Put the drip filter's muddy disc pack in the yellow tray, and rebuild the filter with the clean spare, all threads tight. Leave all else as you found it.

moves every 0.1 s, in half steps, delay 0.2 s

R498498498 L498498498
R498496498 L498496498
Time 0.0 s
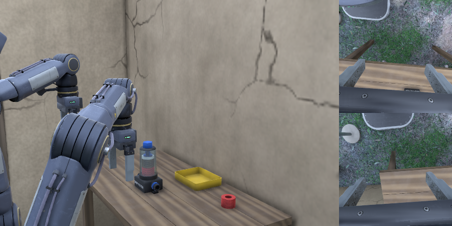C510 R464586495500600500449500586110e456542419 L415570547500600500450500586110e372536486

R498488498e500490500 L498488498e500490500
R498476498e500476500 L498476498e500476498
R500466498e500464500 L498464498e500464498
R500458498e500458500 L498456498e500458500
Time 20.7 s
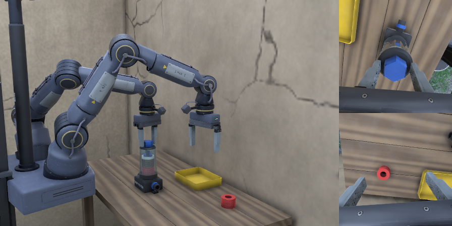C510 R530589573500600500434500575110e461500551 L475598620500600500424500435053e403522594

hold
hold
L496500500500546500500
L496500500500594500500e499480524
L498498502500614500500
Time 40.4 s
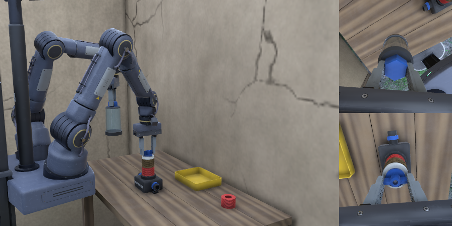C510 R475608621500600501418500443041e452495569 L431564670500600500492500400037e381496611

R498498496498380500500
R500498496500378500500
R500498498500378500500
R500498498500380500500
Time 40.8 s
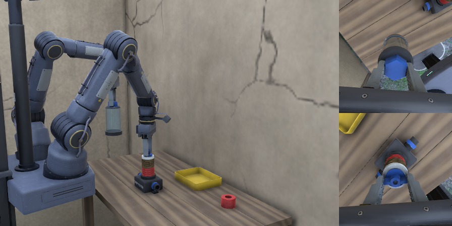C510 R475608621500600500490500400041e457497565 L431564670500600500492500400037e381496611

R500498498500388500512e513508491
R500498498500426500500
R500498498500470500500
hold
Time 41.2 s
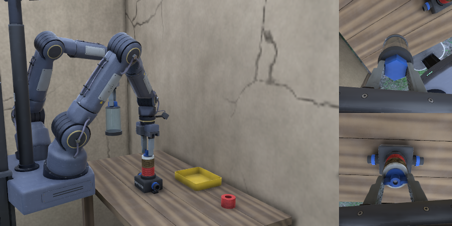C510 R475608620500600500566500425041e460499562 L432564670500600500492500400037e381496611

R498498500
hold
hold
hold
R496500500500550500500
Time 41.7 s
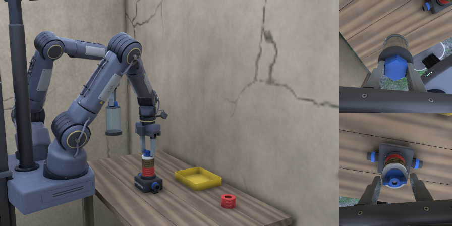C510 R475608620500600500570500428053e460499562 L432564670500600500492500400037e381496611

R496498500500600500500
R498498500500626498500
R498498500498626498500
R498498500498626500500
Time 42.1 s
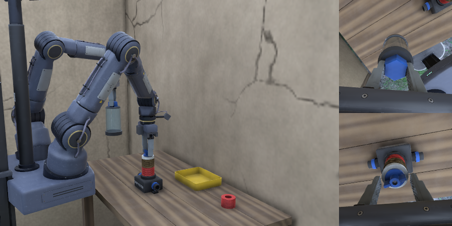C510 R475608620499600500532500405053e459499563 L432564670500600500492500400037e381496611

R498498500500626500500
R498498500500628500500
R496500500500628500500
R498500500500624500500
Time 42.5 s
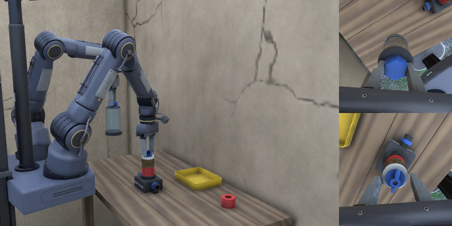C510 R475608620500600500445500416053e455496566 L432564670500600500492500400037e381496611

R498498500500624500500
R498498500500624500500
R498498500498624500500
R496500500498624500500
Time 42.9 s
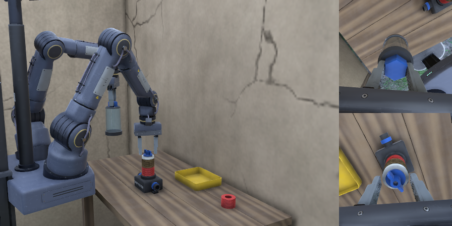C510 R475608621500600501400500491053e451495570 L432564670500600500492500400037e381496611

R498498500500626500500
R498498500500626500500e471492527
R498498498500626500500
R498498500500622498500
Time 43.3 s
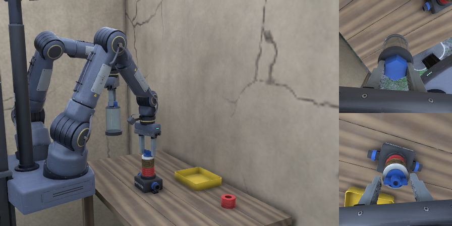C510 R475608620500600500431499572053e447493574 L432564670500600500492500400037e381496611

R498498500500626500500
R498498500500626500500
R498500498498624500500
R496500500500622500500
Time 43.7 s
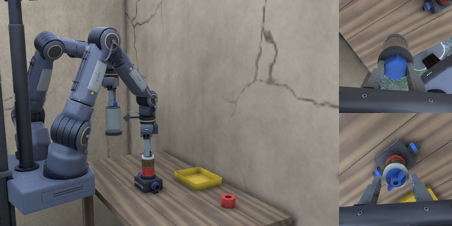C510 R475608621500600500514500599053e440492580 L431564670500600500492500400037e381496611

R498498500500626500500
R498498500500626498500
R498498500500624498500
R496500498500622500500
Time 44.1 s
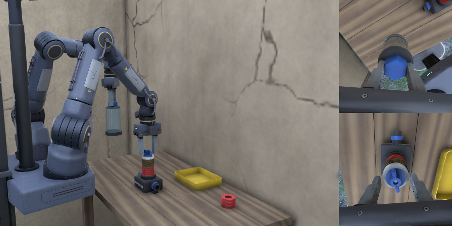C510 R475608620500600500586500551053e434492587 L431564670500600500492500400037e381496611

R498500498500626500500
R498498500500624500500
R498498500500616500480
R498498500500576500500
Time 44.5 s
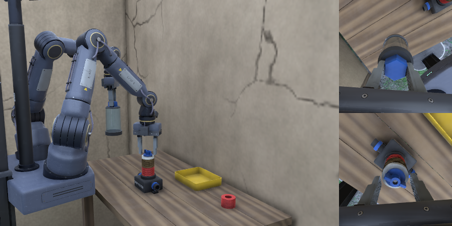C510 R475608620500600500594500465053e425494596 L431564670500600500492500400037e381496611

hold
hold
hold
hold
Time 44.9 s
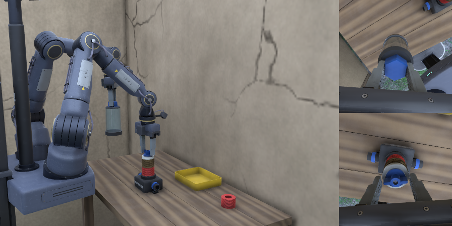C510 R475608621500600500569500428043e420497602 L431564670500600500492500400037e381496611

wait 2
R498500498500450500500
R498500498500400500500
R498500498500378500500
R498500498500376500500
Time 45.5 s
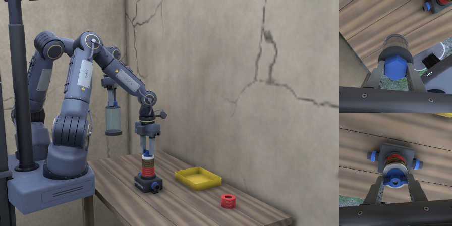C510 R475608621500600500578500437041e421496601 L431564671500600500492500400037e381496611

R498500498500376500500
R498500498500374500500
R498500498500376500500
R498500498500374500500
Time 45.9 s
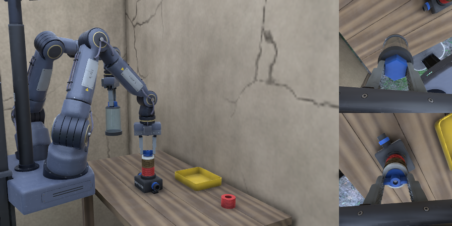C510 R475608621500600500598500521041e429492591 L431564670500600500492500400037e381496611

R498500498500376500500
R496500498500376500500
R496500498500374500500
R496500498500374500500
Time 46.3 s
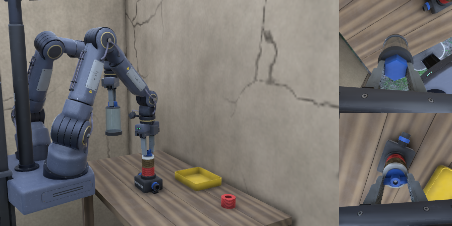C510 R475608621500600500545500589041e437492583 L431564670500600500492500400037e381496611

R496500498500374500500
R496500498500376502500
R496500498500376502500
R496500498500374500500
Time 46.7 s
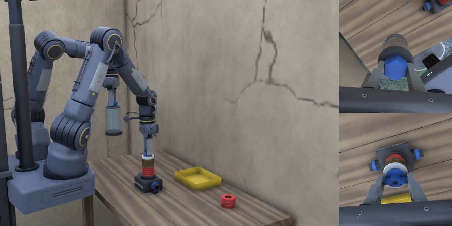C510 R475608621501600500458500591041e443492577 L432564670500600500492500400037e381496611

R496500498500374502500
R496500498500374502500
R496500496500376500500
R498500496500374500500
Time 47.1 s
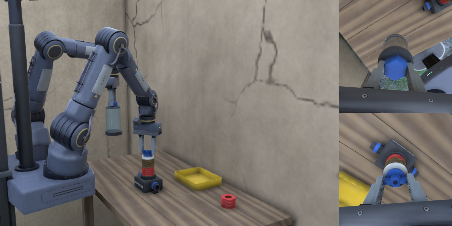C510 R475608621500600500403500523041e449494572 L432564670500600500492500400037e381496611

R498500496500376500500
R498500496500374500500
R498500498500374500500
R498500498500374500500
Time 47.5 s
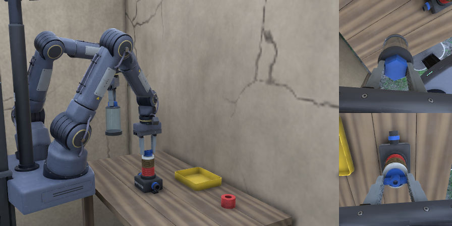C510 R475608621500600500421500439041e453495567 L431564670500600500492500400037e381496611

R498500498500374500500e515508492
R498500498500376500500
R498500498500374500500
R498500498500382500512
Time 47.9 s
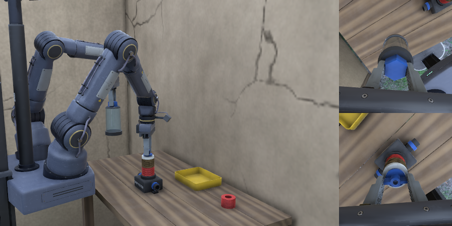C510 R475608621500600500498500400041e457497564 L431564670500600500492500400037e381496611

R498500498500426500500
R498500498500470500500
hold
hold
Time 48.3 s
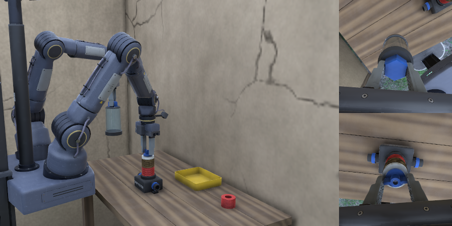C510 R475608620500600500568500427048e460499562 L432564670500600500492500400037e381496611

hold
R498498500500548500500
R498498500500594500500
R498498502500618500500
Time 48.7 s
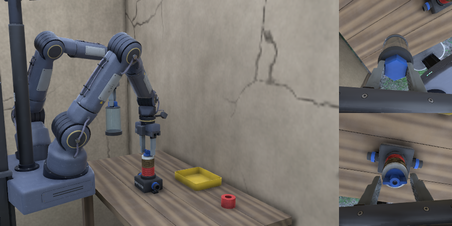C510 R475608620500600500568500427053e460499562 L432564670500600500492500400037e381496611

R498498500498618500500
R498498500498618500500
R498498500500618498500
R496498500500618498500
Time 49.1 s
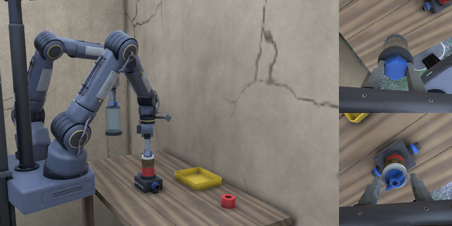C510 R475608620499600500492500400053e457497564 L432564670500600500492500400037e381496611

R496498500500616500500
R498498500500616500500
R498500500500616500500
R498500500500618500500
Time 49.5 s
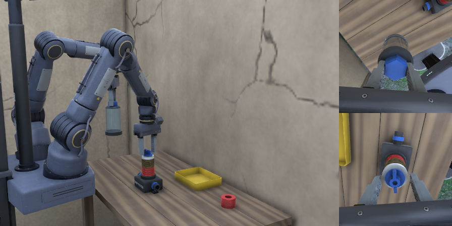C510 R475608620500600500420500440053e453495567 L432564670500600500492500400037e381496611

R498498500500618500500
R498498500500616500500
R498498500500620500500
R496500500500618500500
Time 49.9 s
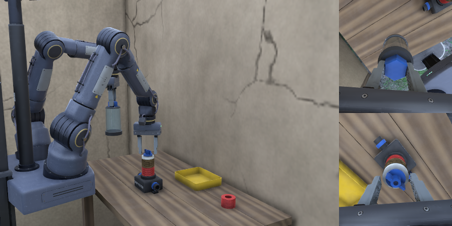C510 R475608621500600501402500519053e450494571 L432564670500600500492500400037e381496611

R498498500500616500500
R498498498500616500500e473494529
R498498498500618500500
R496500500500618500500
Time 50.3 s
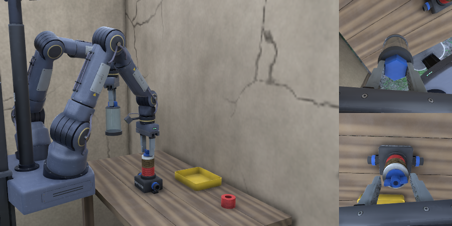C510 R475608621500600500449500586053e445492575 L432564670500600500492500400037e381496611

R498498500500618500500
R498498500500618500500
R498498500500616500500
R498500500500620500500
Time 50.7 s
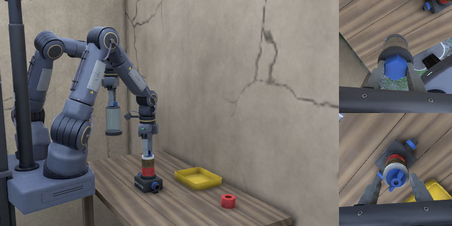C510 R475608620500600500531500595053e439491581 L432564670500600500492500400037e381495611

R498498500500618500500
R498498500500616500500
R498498498500616500500
R498500498500620500500
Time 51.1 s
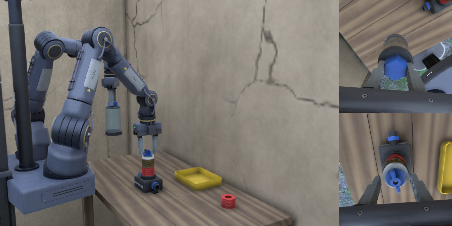C510 R475608621500600500591500540053e433492588 L431564670500600500492500400037e381495611

R498500500498618500500
R498500500498616500500
R498498500500610498480
R498498498500568498500
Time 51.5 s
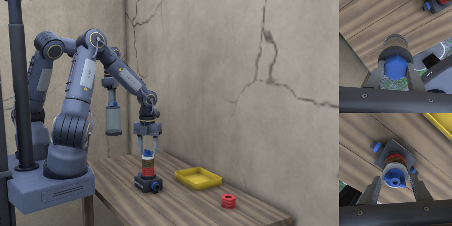C510 R475608620499600500590500457053e425494597 L431564670500600500492500400037e381495611

R498498498500528500500
hold
hold
hold
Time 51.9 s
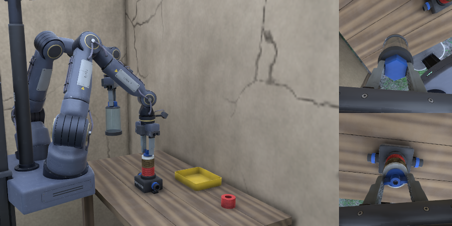C510 R475608621500600500565500424041e420496603 L431564670500600500492500400037e381495611

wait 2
R500498498500452500500
R500498498500406500500
R500498498500382500500
R498496498500382500500
R498496498500384500500
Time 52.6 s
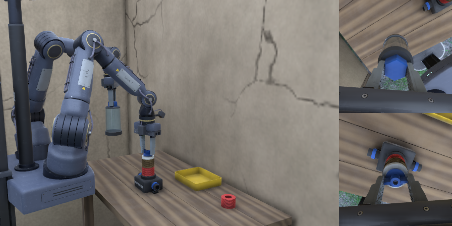C510 R475608621500600500586500448041e423495599 L431564670500600500492500400037e381495611

R498496500500384500500
R498496500500382500500
R498494500500380500500
R498494500500382500500
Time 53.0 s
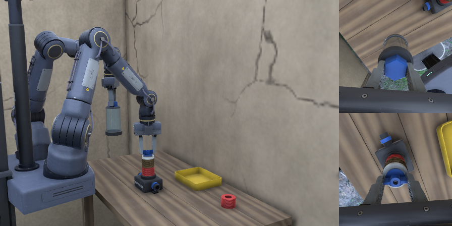C510 R475608621500600500596500529041e430492590 L432564670500600500492500400037e381495611

R496494498500384500500
R496494498500380500500
R496492498500382500500
R496492498500382502500
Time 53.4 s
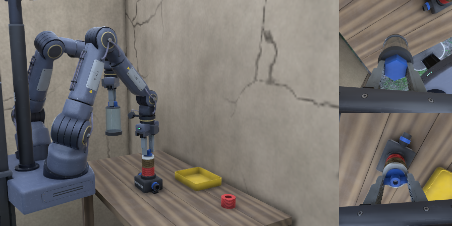C510 R475608621501600500550500586041e437491582 L432564670500600500492500400037e381495611

R496492498500384500500
R496492498500384500500
R496492498498384500500
R496492498500382500500
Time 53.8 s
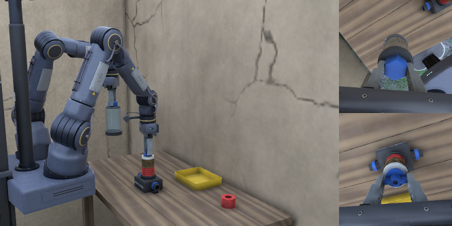C510 R475607621500600501468500595041e443492576 L432564670500600500492500400037e381495611

R496492496500384500500
R496492496498380500500
R496492496498382500500
R496492496500380500500
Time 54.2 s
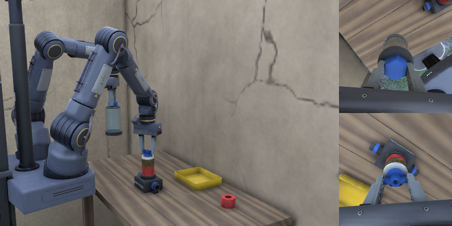C510 R475607621500600501405500530041e448493572 L432564670500600500492500400037e381495611

R498492496500380500500
R498492496498380500500
R498492496500384500500
R498492496500384500500
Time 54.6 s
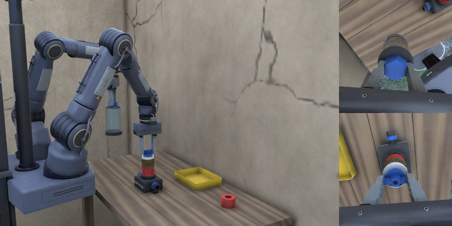C510 R475607621500600501415500448041e453495568 L432564670500600500492500400037e381495611

R498492496500384500500
R498492498500384498500
R498492498500382498500
R498492498500382500500e511508489
